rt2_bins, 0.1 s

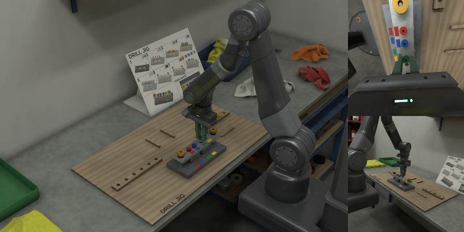R 446 -8 113, 0 0 -100, 100 1 0, 18. Base. Camera -458 1136 1163, 56 -62 -55, -74 -68 0

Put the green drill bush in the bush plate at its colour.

0 128 128 126 128 128 128 255 128 128 128
